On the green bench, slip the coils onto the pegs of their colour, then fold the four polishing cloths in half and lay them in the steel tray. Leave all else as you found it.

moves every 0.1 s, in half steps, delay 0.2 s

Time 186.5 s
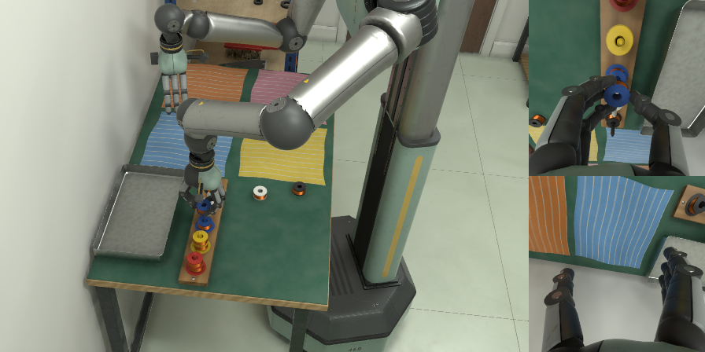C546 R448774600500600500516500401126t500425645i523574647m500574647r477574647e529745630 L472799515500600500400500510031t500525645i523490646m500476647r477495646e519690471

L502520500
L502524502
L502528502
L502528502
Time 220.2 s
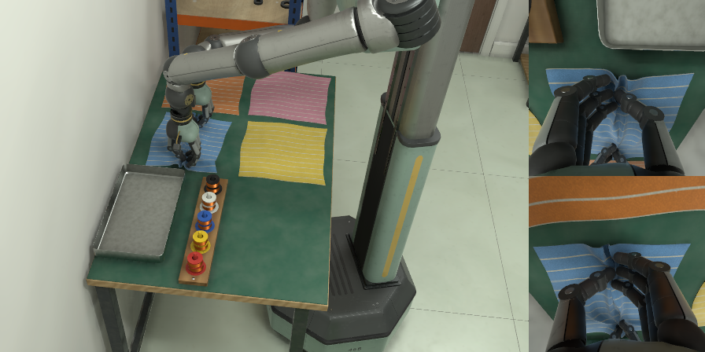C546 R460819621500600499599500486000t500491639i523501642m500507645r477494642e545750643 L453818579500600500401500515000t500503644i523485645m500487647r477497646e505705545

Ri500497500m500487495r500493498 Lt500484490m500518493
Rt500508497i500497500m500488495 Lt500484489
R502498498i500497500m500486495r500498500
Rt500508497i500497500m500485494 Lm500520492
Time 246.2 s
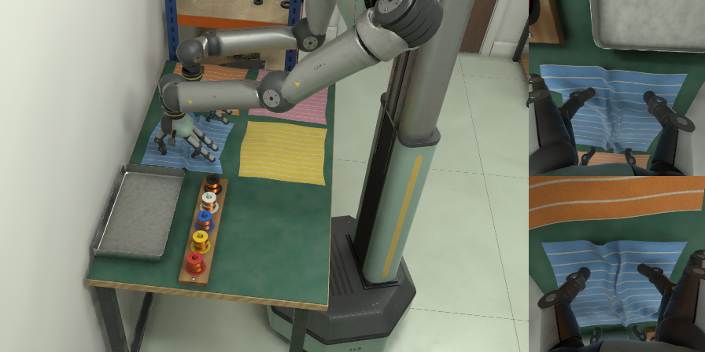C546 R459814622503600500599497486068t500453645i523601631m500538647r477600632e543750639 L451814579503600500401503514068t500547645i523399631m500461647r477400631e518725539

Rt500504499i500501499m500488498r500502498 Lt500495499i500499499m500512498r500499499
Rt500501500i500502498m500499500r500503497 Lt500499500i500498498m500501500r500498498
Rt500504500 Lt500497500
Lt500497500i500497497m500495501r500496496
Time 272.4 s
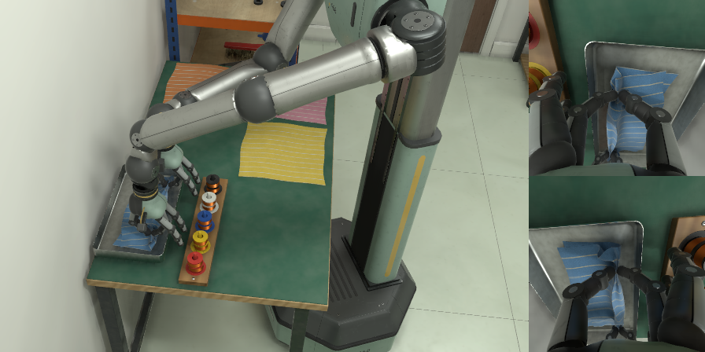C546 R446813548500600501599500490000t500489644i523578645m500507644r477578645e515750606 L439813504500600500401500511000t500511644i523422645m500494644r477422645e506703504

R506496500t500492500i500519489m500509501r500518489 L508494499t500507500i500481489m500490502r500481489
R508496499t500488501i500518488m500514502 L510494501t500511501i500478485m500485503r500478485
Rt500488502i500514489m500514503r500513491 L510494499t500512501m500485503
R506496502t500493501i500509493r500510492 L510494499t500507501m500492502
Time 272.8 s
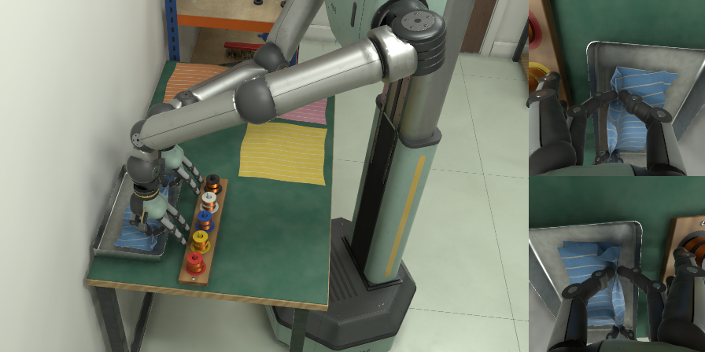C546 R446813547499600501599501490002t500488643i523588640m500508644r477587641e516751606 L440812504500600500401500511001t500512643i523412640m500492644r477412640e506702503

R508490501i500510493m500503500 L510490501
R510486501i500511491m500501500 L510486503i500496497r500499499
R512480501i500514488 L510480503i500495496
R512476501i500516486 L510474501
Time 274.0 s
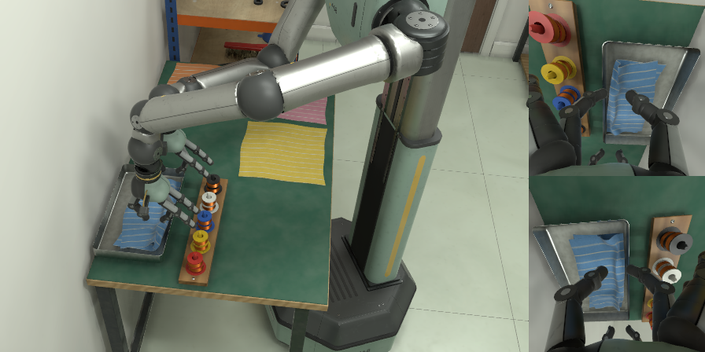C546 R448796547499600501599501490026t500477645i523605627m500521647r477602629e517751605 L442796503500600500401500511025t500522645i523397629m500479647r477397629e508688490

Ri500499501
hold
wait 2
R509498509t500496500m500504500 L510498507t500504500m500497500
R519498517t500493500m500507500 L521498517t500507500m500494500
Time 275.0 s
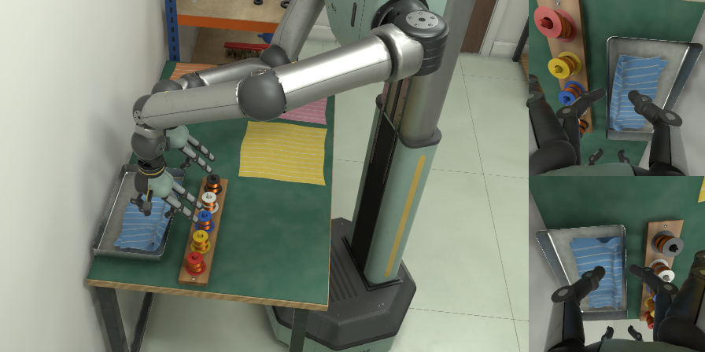C546 R449795548499600501599501490041t500470645i523603629m500529647r477602629e518751605 L443794504500600500401500510039t500529645i523397629m500472647r477397629e508688489

L502498502
hold
B496499494
B484497480
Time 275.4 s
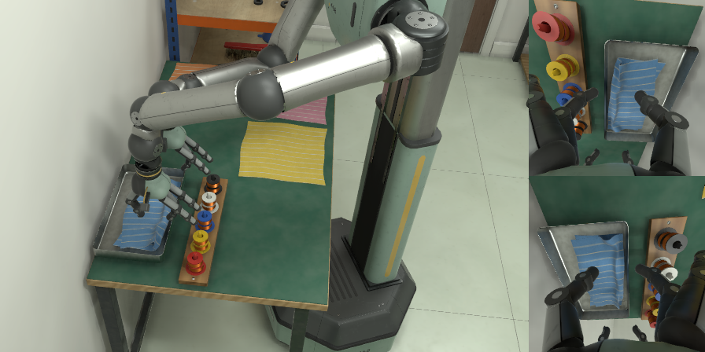C546 R449795548500600501599501490055t500463645i523603629m500535647r477602629e518751605 L443795504500600500401500511054t500536645i523397629m500464647r477397629e508688489

B470494463
B460493449
B454492442
B456492444
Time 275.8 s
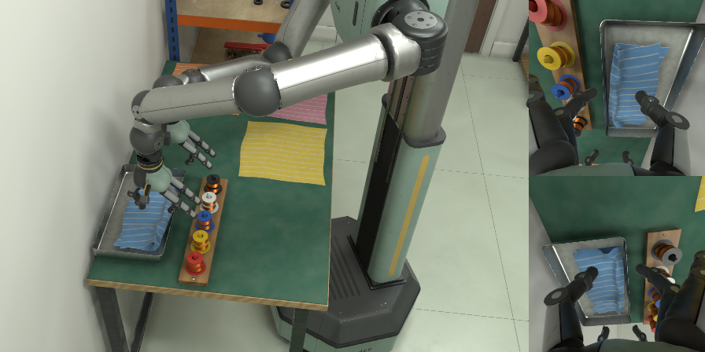C546 R452796558500600501599500484056t500462645i523603629m500536647r477602629e525751612 L443796515500600501401500516055t500537645i523397629m500464647r477397629e508688497

B462493451
B474496466
B489498485
hold
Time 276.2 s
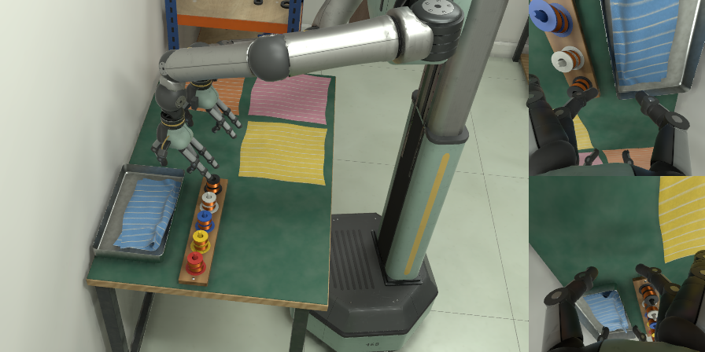C546 R469795591499600500595501467056t500462645i523603629m500536647r477602629e548751631 L453794550499600500406500533055t500537645i523397629m500464647r477397629e512688520

hold
hold
hold
hold
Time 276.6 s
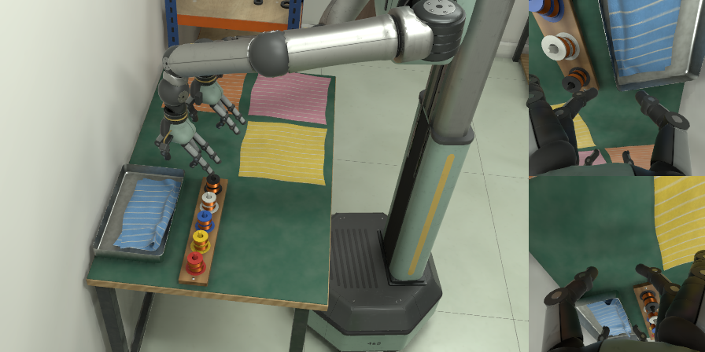C546 R470796595500600501594500465056t500462645i523603629m500536647r477602629e551751633 L453796553500600500406500535055t500537645i523397629m500464647r477397629e513688524

hold
hold
hold
hold
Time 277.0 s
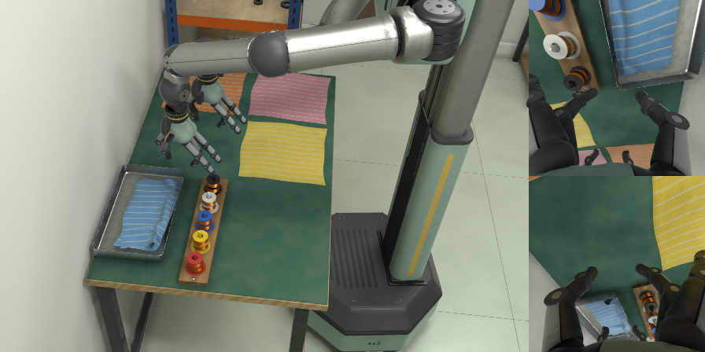C546 R471795595499600501594501465056t500462645i523603629m500536647r477602629e552751633 L454795554500600500406500535055t500537645i523397629m500464647r477397629e513688523

R505498510 L509498511
R509498521 L516496523
R514500537 L522496537
R517500549 L529498550
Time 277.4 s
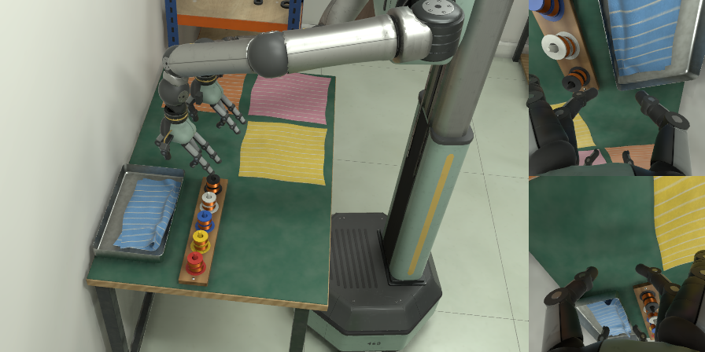C546 R471795596500600501594501465056t500462645i523603629m500536647r477602629e553752634 L454795555500600500406500535055t500537645i523397629m500464647r477397629e513688524

R522500563 L540500560
R529502570 L554500563
R542504565 L570502554500496500500
R558506554500496500500 L581504539500492500500
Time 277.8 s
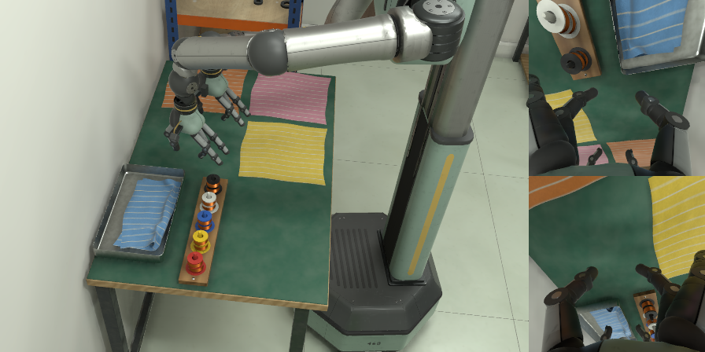C546 R475796608499600501594501465056t500462645i523603629m500536647r477602629e560757639 L461795566500600500406500535055t500537645i523397629m500464647r477397629e513688525

R570508536500490500500 L585506521500488500500
R581512519500484498500 L591508506500486498500
R585512507500484498500 L592510498500486498500
R584512497500486498500 L592510496500488498500
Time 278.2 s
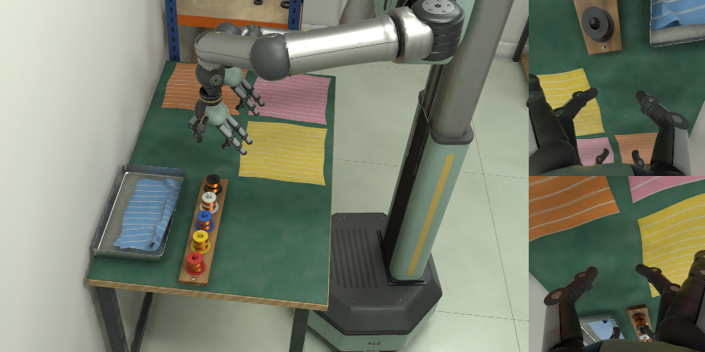C546 R488797618499600500595501470056t500462645i523603629m500536647r477602629e575762641 L479797574500600500404500528055t500537645i523397629m500464647r477397629e514690518

R584512495500486498500e567510516 L590510496500488498500e510512469
R584512495500486498500e567508518 L590510496500486498500e510512473
R582514495500484498500 L588510498500486500500e510516475
R578518493500484498500 L586514496500486500500e511522481
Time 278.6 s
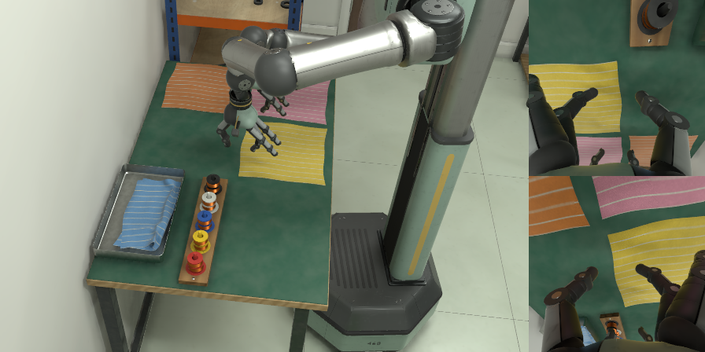C546 R507800618500600500598500481056t500462645i523603629m500536647r477602629e592765644 L499799573501600500402501519055t500537645i523397629m500464647r477397629e516693511

R570526493500490498500 L580524497500490498500e509526487
R562530494500496500500 L568530498500494498500
R548532493500498500500 L554534499
R536532494 L542534497
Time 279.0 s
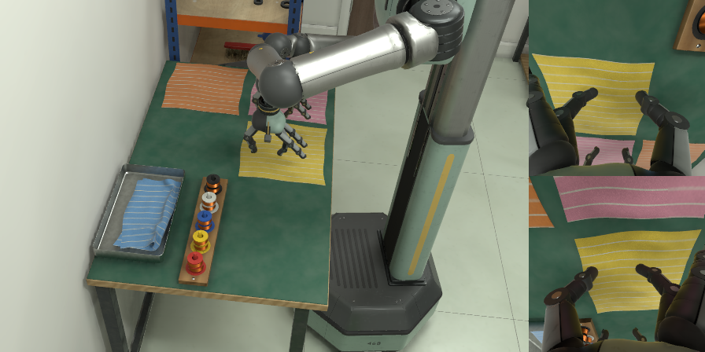C546 R523805616501600500600499490056t500462645i523603629m500536647r477602629e605765649 L517804572501600500400501510055t500537645i523397629m500464647r477397629e519699508

R526526494 L530530498
R516516497 L516520499
R508508499 L508508499
hold
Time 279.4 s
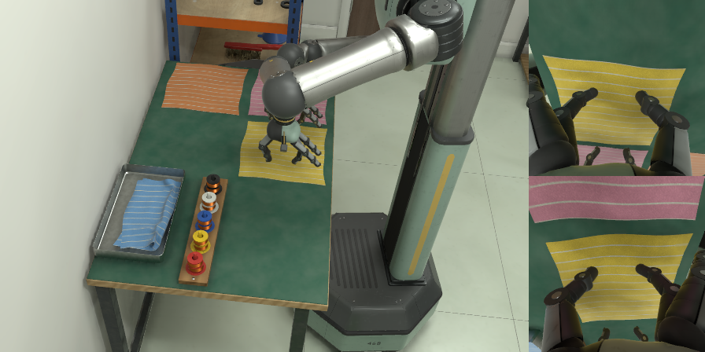C546 R530812615501600500600499491056t500462645i523603629m500536647r477602629e609764653 L525811572501600500400501509055t500537645i523397629m500464647r477397629e520704508

hold
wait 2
L500500502
L498500502
hold
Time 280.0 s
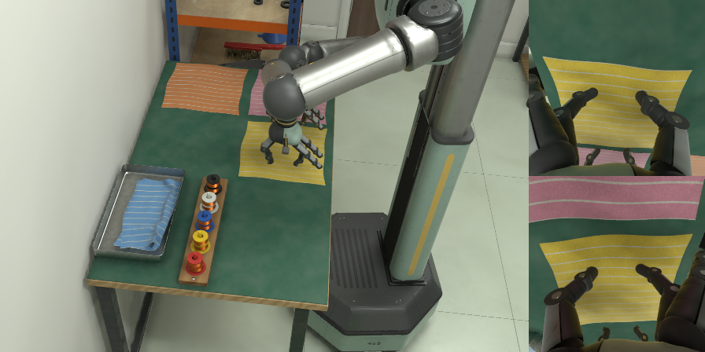C546 R530812615501600500600499491056t500462645i523603629m500536647r477602629e610764653 L525812571501600500400501509055t500537645i523397629m500464647r477397629e520704508

hold
hold
R502506500 L502506502
R502514500 L502514502
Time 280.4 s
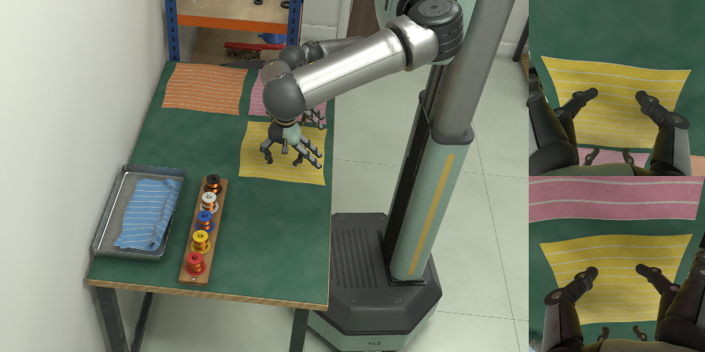C546 R530812615501600500600499491056t500462645i523603629m500536647r477602629e610764653 L525812572501600500400501509055t500537645i523397629m500464647r477397629e520704508

R502518500 L502520502
R500518500 L502520500
R500518500 L502520500
R502518500 L502520502
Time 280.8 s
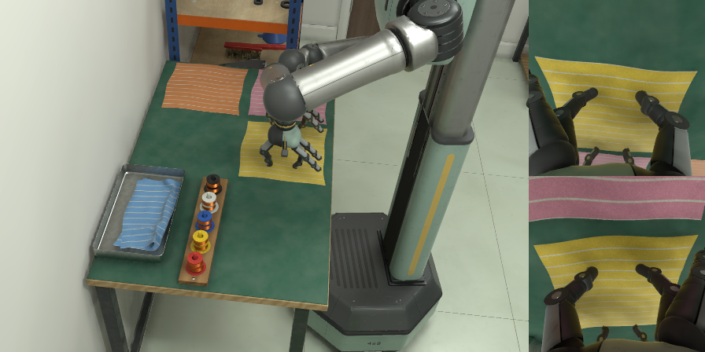C546 R530816615501600500600499491056t500462645i523603629m500536647r477602629e609764655 L525816572501600500400501509055t500537645i523397629m500464647r477397629e521706509

R502518500 L504518502
R502514500 L502514502502500500500
L502508500
Lm500501500
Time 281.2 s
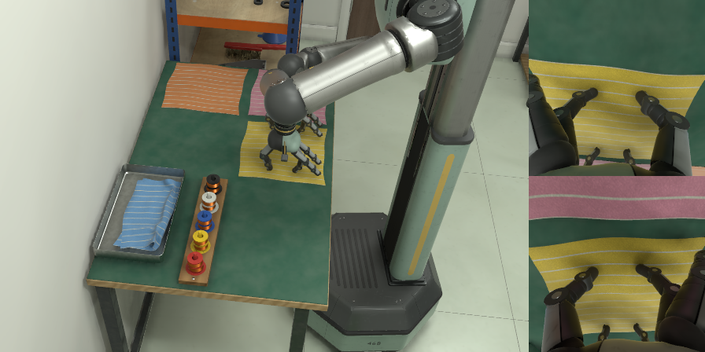C546 R530819614501600500600499491055t500463645i523603629m500536647r477602629e609764656 L525819572501600500400501509056t500537645i523397629m500463647r477397629e521709510

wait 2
R502508502t500503500m500497500 Lt500497501m500504500
Rt500507500m500493500 Lt500493500m500507500
Rt500510500m500489500 Lt500490500m500511500
Rt500508500m500500501 Lt500495500m500505500
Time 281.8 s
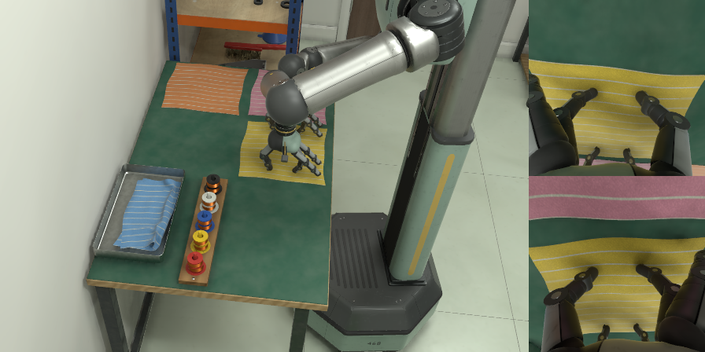C546 R530819614500600500600500491055t500463645i523603629m500536646r477602629e608764656 L525819572501600501400501509055t500537645i523397629m500464647r477397629e521709509

Rt500510498i500498502m500485497r500498502 Lt500490498i500503502m500516497r500503502
R506510500500500498500t500521495i500494505m500470491r500495504 Lt500479495i500506505m500531491r500506505
Rt500528491m500459484r500494505 Lt500471491i500506505m500540484r500506505
Rt500530491i500494505m500469486r500494505 Lt500470491i500506505m500531486r500506505
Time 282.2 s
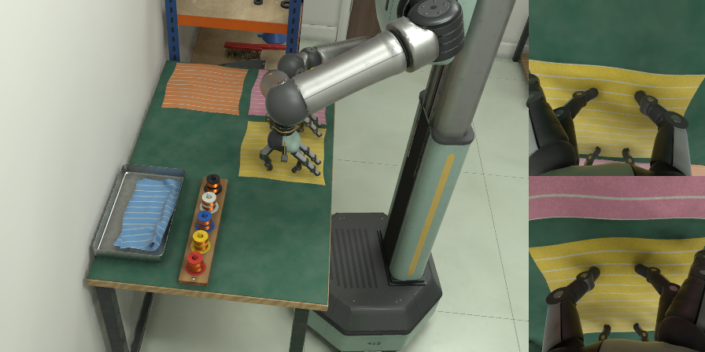C546 R529819614500600500600500491051t500466645i523602629m500534647r477602629e608764656 L524819572501600501400501509050t500535645i523398630m500467647r477398630e521709509

R510506501t500525492i500494505m500481492r500494505 Lt500475492i500506505m500519492r500506505
Rt500491506i500506495m500520511r500506495 L504500500t500510505i500494495m500478512r500494495
Rt500488507i500507494m500521511r500507494 Lt500508505m500486510
Rt500486506i500506495m500520509 Lt500512505m500480509
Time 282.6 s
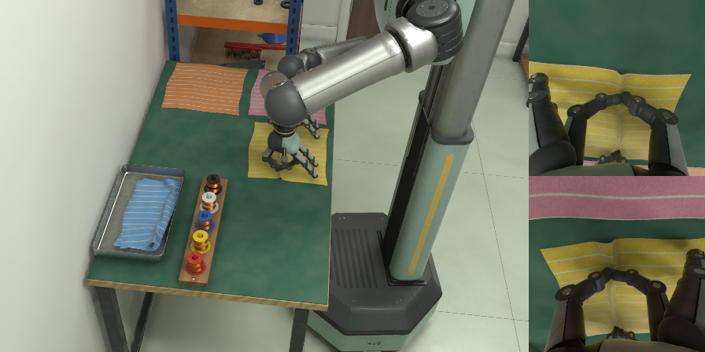C546 R529820614501600500600499491000t500487640i523595636m500500636r477595636e609764656 L525820572501600500400501509000t500512640i523406636m500500636r477406636e522709509

R500500500500500500500t500487505i500503497 L500500500t500511505
Rt500487504m500505502 Lt500511504m500489503
Rt500487503m500503501 Lt500511503m500491502
Rt500487502i500503497 Lt500512503m500492502
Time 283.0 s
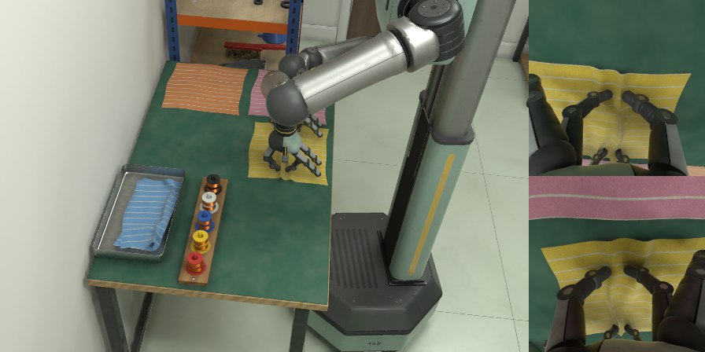C546 R530819614500600500600500491019t500482644i523602630m500519646r477602629e609764656 L525820572501600500400501509015t500517643i523398630m500484645r477398630e522709509

R498504502t500487502i500503497 L498504500t500512503m500492502
Rt500487502 Lt500512503
Lt500512503m500493502
Rt500490502i500503498 Lt500512503m500493502
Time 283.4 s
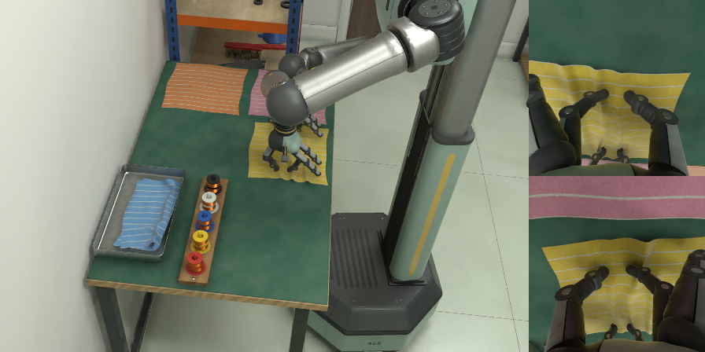C546 R530819614500600500600500491024t500479644i523600631m500521646r477602629e609764656 L525819572501600500400501509021t500519644i523398629m500480646r477398629e522709509

hold
Rt500492502i500503497 Lt500512503
Lm500492503
R498504502500500498500t500493502i500501499 Lt500513503
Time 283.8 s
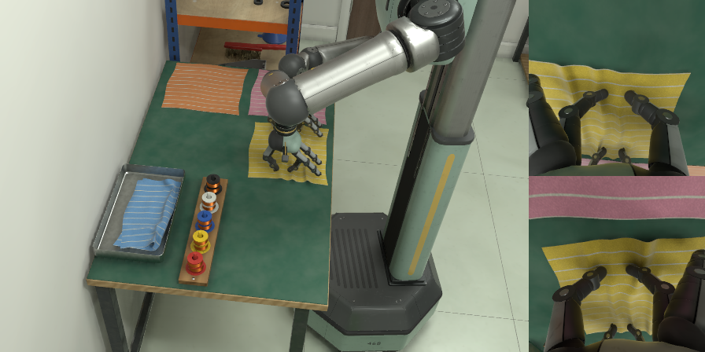C546 R530819614500600500600500491027t500476645i523601631m500521646r477602629e609764656 L525819572501600500400501509023t500520644i523398629m500480646r477398629e521709509

R498504502500500496500 L498506500500500498500
Rt500494502 L498506500500500496500
R498506502500500496500
R498506502500500494500t500494502 L496508500500500498500t500512503m500492502
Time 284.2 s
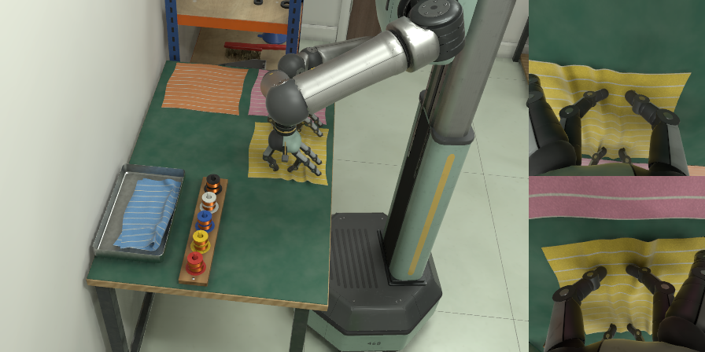C546 R530819614502600500600498491027t500476645i523603629m500521647r477602629e609764654 L525819572502600500400502510024t500521644i523398629m500480647r477398629e521709510

Rt500494502 L496508500500500496500
R500508500500502496500
R500508502500502494500t500495503 L498508500500500496500m500494501
R500508502500500494500 L498510500
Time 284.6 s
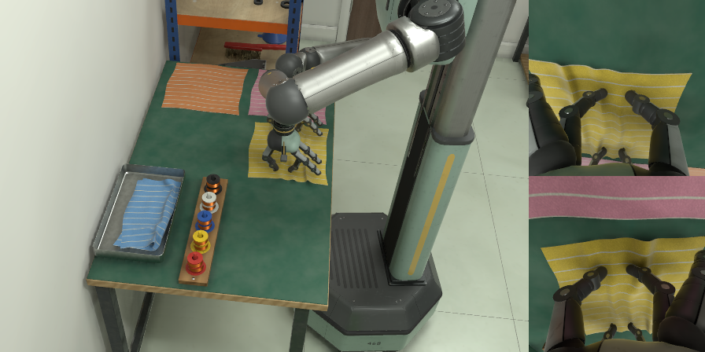C546 R530819614504600499600496491027t500477644i523603629m500521647r477602629e608764652 L525819572505600500401505510027t500521644i523398629m500477648r477398629e521709510

L498510500500500496500m500498500
R502510502500500494500
Rt500494502 L498510500500500494500m500503499
R502512500502500494500 L498512500m500505499
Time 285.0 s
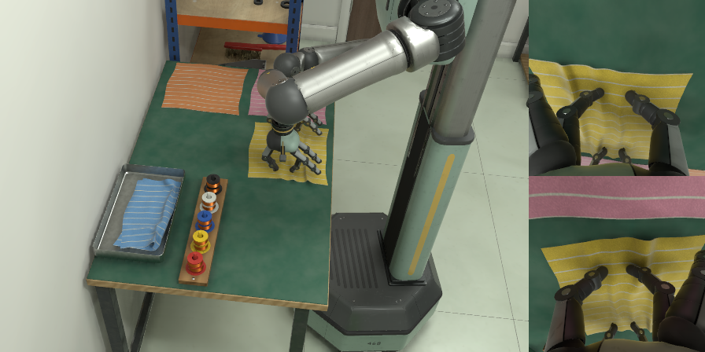C546 R529819614505600499599495491026t500478645i523603629m500521647r477602629e608764651 L525819572506600500401506510030t500521644i523398629m500473648r477398629e521708510

R502512500501500492500 L498512500500500496500m500505499
R502512502499500492500 L498512500500500494500t500513504
hold
hold
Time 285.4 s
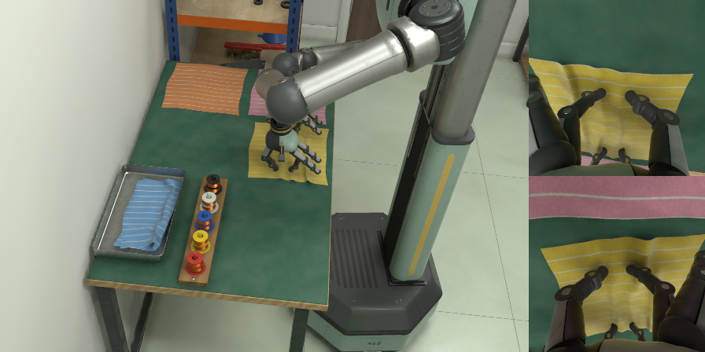C546 R529819614508600499599492491025t500478645i523603629m500521647r477602629e607764648 L525819572508600500401508510026t500521644i523398629m500477647r477398629e521708510

Rt500492502m500501500 Lt500516504m500498499
Rt500488501m500505500 Lt500521504m500495500
R502512502t500483501m500508500 Lt500526503m500491500
Rt500477500m500511500 L498512500t500532502m500489500
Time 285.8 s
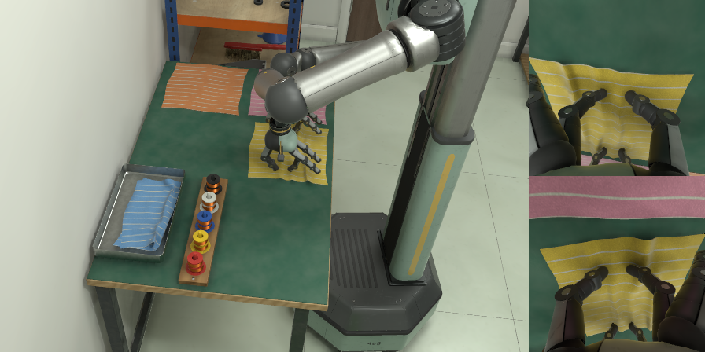C546 R529819614509600499599491491027t500478645i523603629m500523647r477602629e607764648 L525819572509600500401509510027t500521644i523398629m500477647r477398629e521708510

R500510502500500496500t500472500m500512500 Lt500537500m500488500
Rt500467500m500512500 Lt500541499m500488500
Rt500466500m500509500 Lt500542498m500492500
Rt500467499 Lt500540497
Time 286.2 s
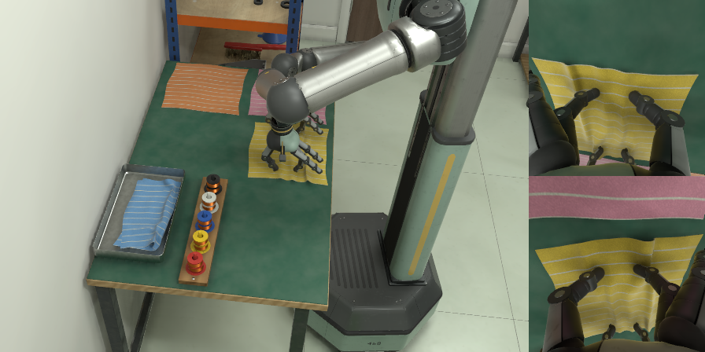C546 R530819614510600499599490491049t500469643i523603629m500535647r477602629e607764647 L526819572510600500401510510050t500531643i523398629m500463647r477398629e521709510

Rt500470499 Lt500536497
Rt500473499 Lt500532497
Lt500527498
R492512503t500480500 Lt500522498
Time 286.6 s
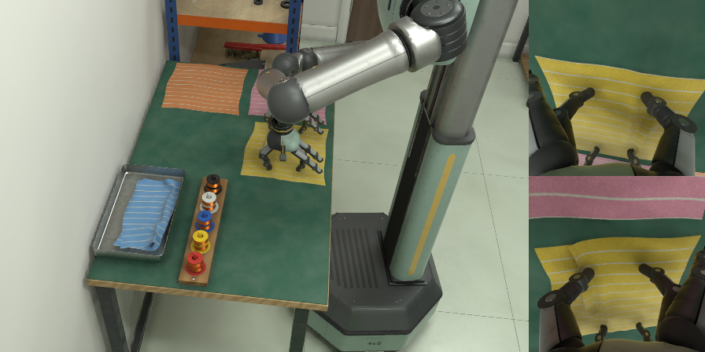C546 R530819614509600499599491491068t500455643i523603629m500540647r477602629e607764648 L526819572509600500401509510071t500548643i523398629m500459647r477398629e521708510

Rt500483500 Lt500518499
Rt500484500 L488514499498498494500t500515500
Rt500486500 Lt500513500
Rt500487501 Lt500511501
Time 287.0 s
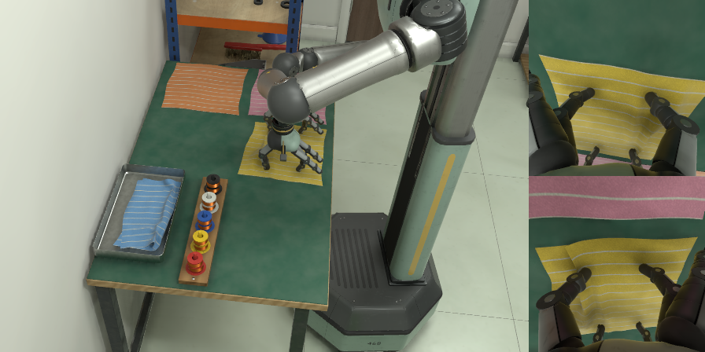C546 R530818614509600499599491491070t500453644i523603629m500541647r477602629e607764648 L526819572508600500401508510074t500551643i523398629m500459647r477398629e521709510

Rt500488501 L490516499500500494500t500509501
Rt500489501 Lt500508501
Rt500489501 L492516499t500508501
Rt500490501 Lt500507501
